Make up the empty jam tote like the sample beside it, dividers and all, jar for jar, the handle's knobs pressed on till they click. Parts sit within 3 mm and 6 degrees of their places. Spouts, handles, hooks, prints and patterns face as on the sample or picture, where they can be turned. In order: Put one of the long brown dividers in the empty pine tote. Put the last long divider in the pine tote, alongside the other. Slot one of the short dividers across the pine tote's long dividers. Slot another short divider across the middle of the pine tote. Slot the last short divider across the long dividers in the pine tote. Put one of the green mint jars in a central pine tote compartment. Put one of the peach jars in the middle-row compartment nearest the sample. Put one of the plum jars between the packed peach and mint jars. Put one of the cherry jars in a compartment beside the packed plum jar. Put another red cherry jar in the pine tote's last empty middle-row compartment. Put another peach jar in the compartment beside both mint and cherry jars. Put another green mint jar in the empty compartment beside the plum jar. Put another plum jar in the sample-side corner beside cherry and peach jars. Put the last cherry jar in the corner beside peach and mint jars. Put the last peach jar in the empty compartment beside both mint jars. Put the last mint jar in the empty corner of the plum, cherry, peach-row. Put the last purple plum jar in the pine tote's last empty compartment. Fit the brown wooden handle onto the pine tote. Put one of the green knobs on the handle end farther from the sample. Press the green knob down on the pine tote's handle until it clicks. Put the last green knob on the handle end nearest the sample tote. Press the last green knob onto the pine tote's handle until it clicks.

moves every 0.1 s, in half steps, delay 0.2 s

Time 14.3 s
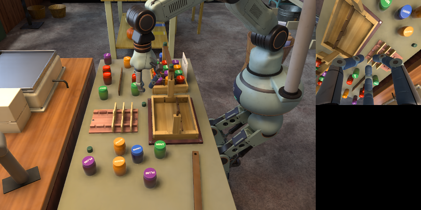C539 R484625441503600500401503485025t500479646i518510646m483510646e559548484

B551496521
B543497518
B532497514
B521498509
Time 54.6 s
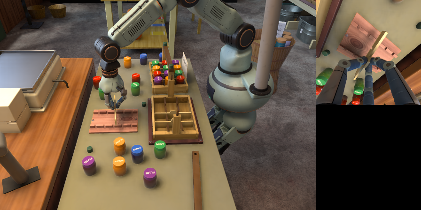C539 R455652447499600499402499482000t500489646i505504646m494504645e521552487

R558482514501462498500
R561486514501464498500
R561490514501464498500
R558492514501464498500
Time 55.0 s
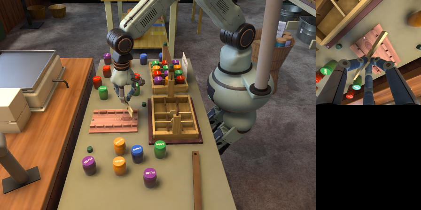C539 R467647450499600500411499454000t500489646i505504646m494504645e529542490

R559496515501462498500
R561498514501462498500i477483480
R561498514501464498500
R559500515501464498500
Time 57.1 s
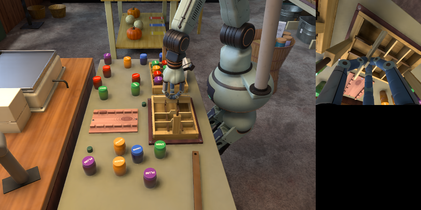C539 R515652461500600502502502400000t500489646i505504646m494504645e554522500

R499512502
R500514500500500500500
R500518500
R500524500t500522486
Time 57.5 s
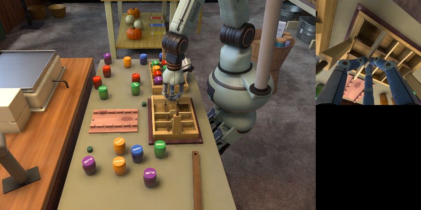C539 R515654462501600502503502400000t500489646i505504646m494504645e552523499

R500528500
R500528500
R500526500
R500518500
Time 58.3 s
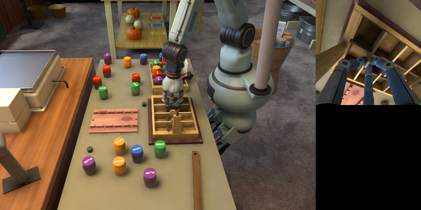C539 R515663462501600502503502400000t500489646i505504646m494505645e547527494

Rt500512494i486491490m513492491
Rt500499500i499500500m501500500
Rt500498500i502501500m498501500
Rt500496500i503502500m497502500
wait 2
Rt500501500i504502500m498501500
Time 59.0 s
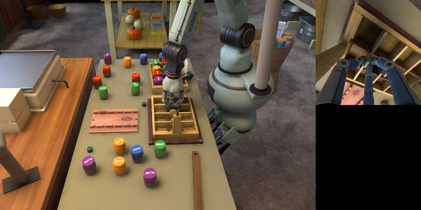C539 R515663462501600502503502400006t500486646i507506646m492506645e547527494

Rt500501500i505501500m497501501
R500492500t500500501m497501501
R500480500t500499500i503500501m497500501
R492462502t500499500m498500501
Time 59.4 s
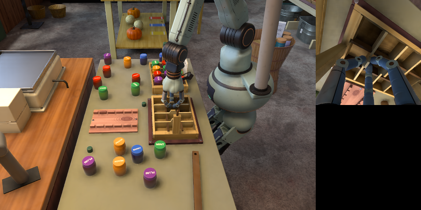C539 R515663462501600502503502400011t500485646i510508646m490507645e547527494

R477444506
R452444514500498500500
R425458522
R408474530500498500500
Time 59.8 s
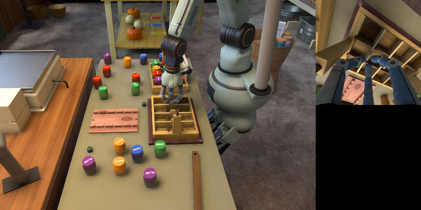C539 R513655462501600502503502400015t500484646i513508647m487508647e551524498

R400484532500498500500
R398490531499496502500
R401496530
R400498532
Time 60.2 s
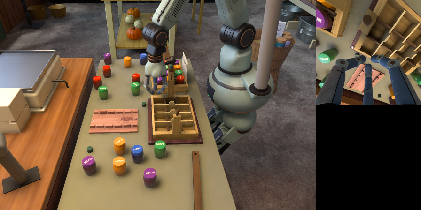C539 R494648468501600502505502400015t500484646i513508647m487508647e546526502

R398500531499498502500
R399502529499496502500
R401502530
R401504530501498503500
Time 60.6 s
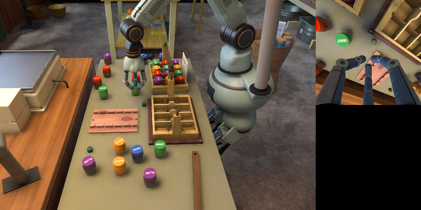C539 R472647475501600501507501400015t500484646i513508647m487508647e535533502

R401508530501498503500
R406512529499498502500
R416518526499498502500
R436522520501498503500
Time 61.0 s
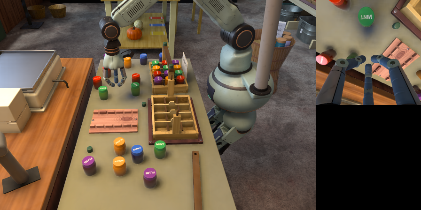C539 R450648482501600501509501400015t500484646i513508647m487508647e522544503

R462524511501498503500
R482518505
hold
hold
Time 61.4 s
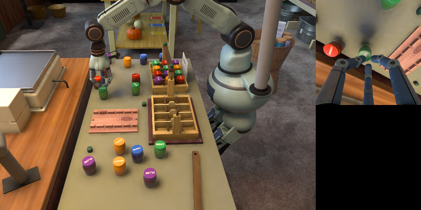C539 R435653486500600500511500401015t500484646i513508647m487508647e513555504

hold
hold
R498510499t500494500i505503500m495503500
R498518499500502500500t500482500i516509500m484509500
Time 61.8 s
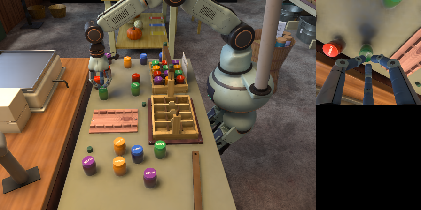C539 R435654486500600500511500401015t500484646i513508647m487508647e512556504

R500526500t500476500i521512500m478512500
R500530500
R500526500m490506500
R500518500
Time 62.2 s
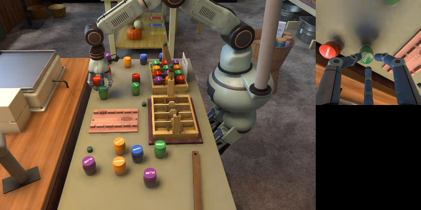C539 R435657486500600500510500401044t500468647i525515647m475515647e511558504

R502510501i502501500
hold
R500500500
hold
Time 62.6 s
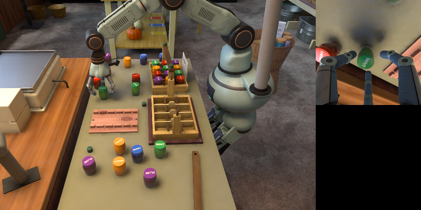C539 R435662486500600500510500401065t500459646i535520647m465520647e510560504

Rt500505500i493496500m507496500
Ri496498502m504498502
Ri496498502m504498502
Ri495497501m505497501
Ri494496500m506496500
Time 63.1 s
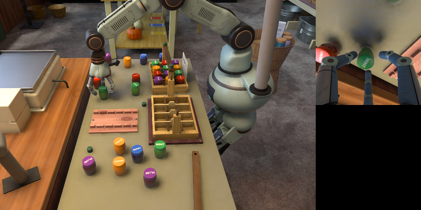C539 R435662486500600500510500401057t500463647i532518647m469518647e510560504

Ri493496500m507496500
Ri493496499m507496499
Ri493496499m507496499
Ri493496499m507496499
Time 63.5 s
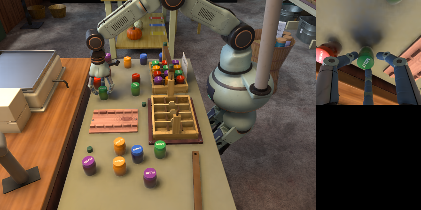C539 R435662486500600500510500401048t500464646i526515648m474515648e510560504

Ri493496499m507496499
Ri495497499
Ri492496497m508496497
Rt500501500i491496496m509496496
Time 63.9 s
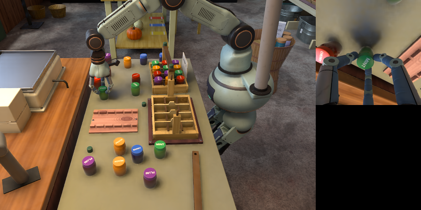C539 R435662486500600500510500401037t500464647i519511648m481511648e510560504

R500498500500502500500t500502500i490496496m510496496
R500490500500508500500t500503500i489497496m511496496
R501476498500514500500t500505499m511497495
R507456497500524500500t500506499i488498496m512498496
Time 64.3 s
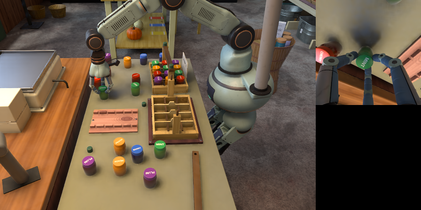C539 R435662486500600500509500400035t500463647i518509647m482509647e510560504

R513440494500532500500
R527432484500536500500
R542434477500536500500
R556446470500536500500
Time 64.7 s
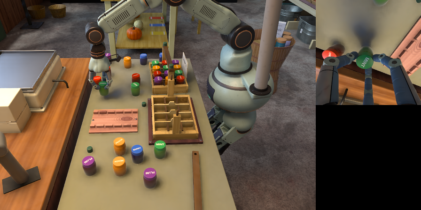C539 R436653485500600500492500400034t500464647i517510648m483510648e513555504

R565460464498536499500
R570472460498536499500
R573482459501536498500
R574488458501536498500
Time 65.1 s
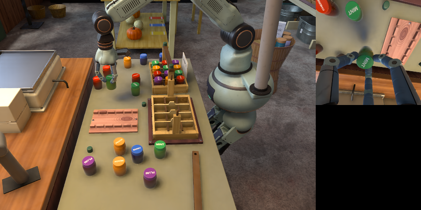C539 R447641479499600500465500406034t500465647i517510648m483511648e524542503

R574492458499534497500
R573496459498534499500
R573500459500536500500
R575500459500536500500
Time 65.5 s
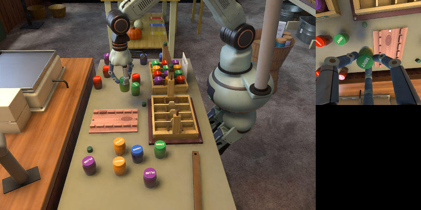C539 R464638470500600501441500419034t500465647i517511648m483511648e534534501

R574500458498536499500
R575500459499536497500
R574500458499536497500
R574500458500536500500
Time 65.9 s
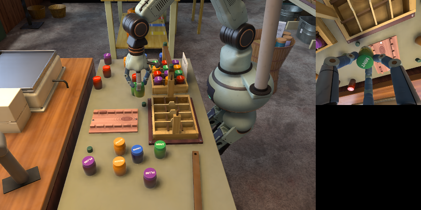C539 R480638461499600500422500438034t500465647i517511648m483511648e542528499

R575504459500536500500
R575506459498536499500
R573510459499536497500
R565514464499536497500
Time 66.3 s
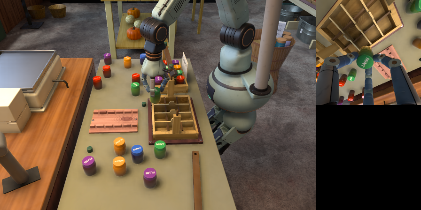C539 R496639451499600501408500461034t500465647i517511648m483511648e550525497

R554518469500534500500
R536520478500528500500
R518518491498520499500
R507510497498510499500
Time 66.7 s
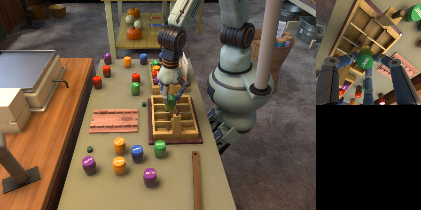C539 R511642443500600501401500488034t500465647i517511648m483511648e554524494

hold
R500500500
hold
hold
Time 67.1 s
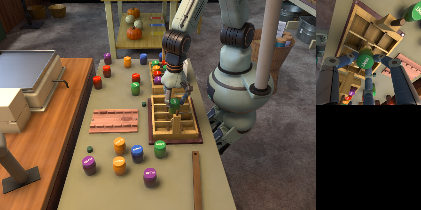C539 R513645442500600501400500497034t500465647i517511648m483511648e553524493

R500502500501500498500
R499506502501502498500
R497510501501502498500
R498510499
R500514500
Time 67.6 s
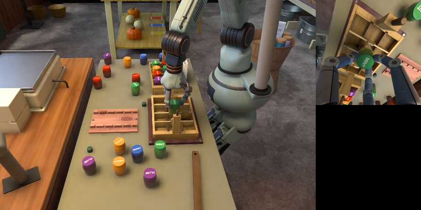C539 R513646442501600501400501498034t500465647i517511648m483511648e553525493

R502520501
R500530500
R498542499
R500544500
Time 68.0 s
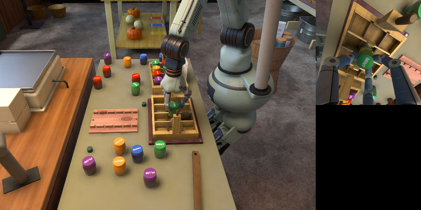C539 R513650442501600501400501498034t500465647i517511648m483511648e551526491

R502536501
R500522500
R500512500
hold
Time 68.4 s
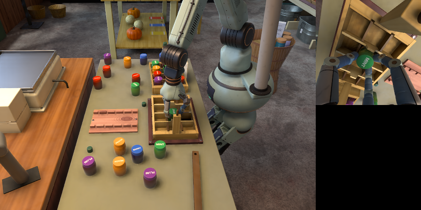C539 R513658442501600502400501498034t500465647i517511648m483511648e547530487

hold
hold
Rt500489499i504502499m496502499
hold
Rt500489499
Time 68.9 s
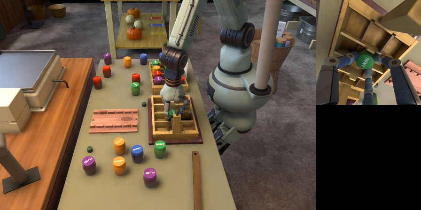C539 R513659442501600501400501498034t500465647i517511648m483511648e547530486

Rt500497500i506503500m494503500
Rt500503500i506503500m494503500
Rt500505501
hold
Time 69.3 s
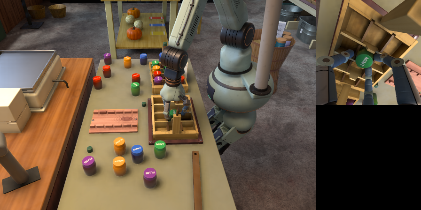C539 R513659442501600501400501498048t500453646i521513647m479513647e547530486

Rt500502500
Rt500501500
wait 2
R500488500
R499470502
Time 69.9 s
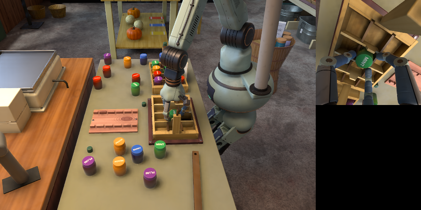C539 R513659442501600501400501498052t500458647i526515647m474515647e547530486

R497446508500498500500
R493428517500494500500
R481424540500490500500
R470430564500486500500
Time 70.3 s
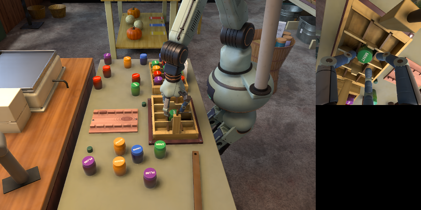C539 R513653443501600501400501497052t500458647i526515647m474515647e550527490

R461450580501484498500
R456466591501484498500
R453482593500484500500
R453490596500484500500
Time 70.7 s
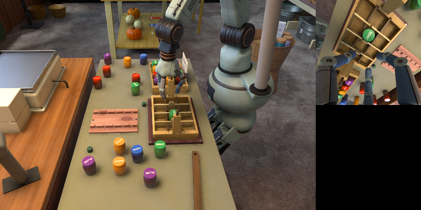C539 R507638455501600501401501487052t500458647i526515647m474515647e555521502

R452496598502484501500
R452500598502484501500
R451502599502484501500
R452502598502486501500
